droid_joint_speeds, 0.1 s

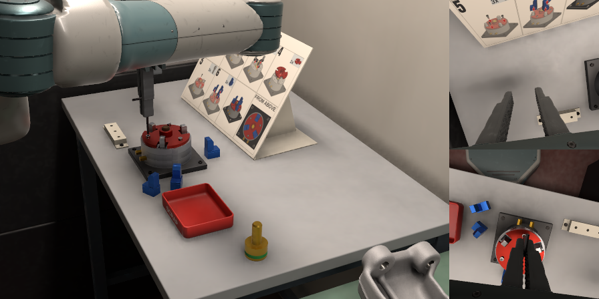R joints 83 -3 -95 95 -98 86 107, 475 157 145, 0 0 -100, 14 99 0, 4. L joints 67 52 -67 93 76 -95 -158, 629 379 147, 0 0 -100, -27 -96 0, 39. Torso joints 834. Base. Camera -148 -961 735, 53 70 -48, 80 -60 1

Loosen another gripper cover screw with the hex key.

[-0.07, 0.00, 0.05, -0.02, -0.04, 0.06, 1.22, 1.00, 0.00, 0.00, 0.00, 0.00, 0.00, 0.00, 0.00, 0.69, 0.000, 0.000, 0.000, 0.00]
